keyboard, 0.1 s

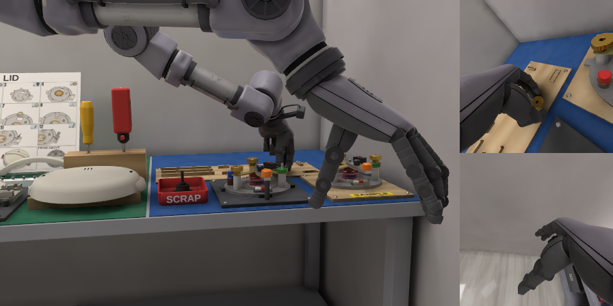R 151 140 492, 0 100 0, 95 0 -30, 96, tips 15 -12 123, 26 105 124, 5 106 125, -16 106 122, -40 102 103. L 130 238 1162, 0 100 0, -36 0 -93, 34, tips 15 -22 124, 23 -71 125, 5 -71 125, -11 -40 66, -27 -38 60. Base. Camera 253, 0 17 99, 100 1 0

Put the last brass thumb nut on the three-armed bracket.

L> x6 thumb 0 -4 0 index 0 4 0 middle 0 4 0
